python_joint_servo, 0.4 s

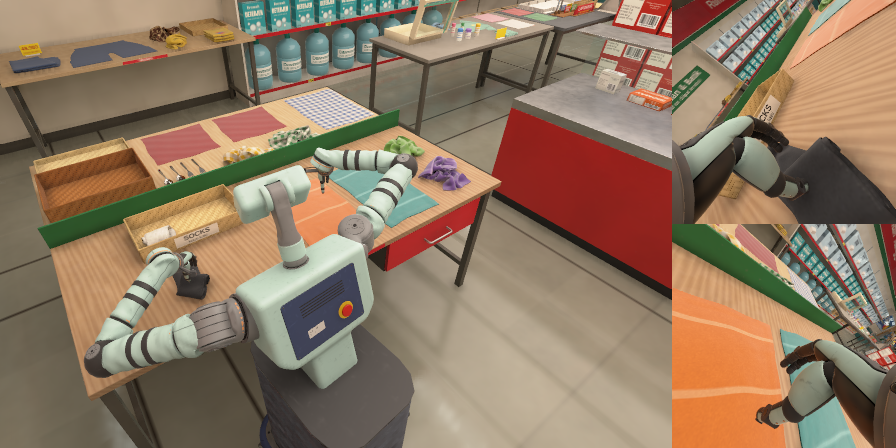R joints 115 103 -95 116 -141 94 -121, 536 -435 902, 0 0 -100, 70 -72 0, 59, tips 13 3 104, 18 75 106, 3 75 106. L joints 54 64 -30 124 81 -73 42, 532 152 811, 10 -9 -99, -74 65 -14, 50, tips 13 -8 105, 18 -70 105, 3 -70 105. Torso joints 111. Base. Camera -509 396 1814, 58 -50 -64, -65 -76 0
right.servo_j([2.007, 1.802, -1.658, 2.026, -2.456, 1.637, -2.114])
right.gripper.move(0.059)
right.move_thumb(0.013, 0.003, 0.104)
right.move_index(0.018, 0.075, 0.106)
right.move_middle(0.003, 0.075, 0.106)
left.servo_j([0.938, 1.125, -0.532, 2.163, 1.411, -1.276, 0.733])
left.gripper.move(0.050)
left.move_thumb(0.013, -0.008, 0.105)
left.move_index(0.018, -0.070, 0.105)
left.move_middle(0.003, -0.070, 0.105)
torso.move(0.111)
base.move(0.000, 0.000, 0.000)

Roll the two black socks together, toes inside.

right.gripper.move(0.060)
right.move_index(0.018, 0.076, 0.106)
left.servo_j([0.876, 1.076, -0.552, 2.131, 1.314, -1.216, 0.685])
left.move_thumb(0.013, -0.009, 0.105)
left.move_index(0.018, -0.071, 0.105)
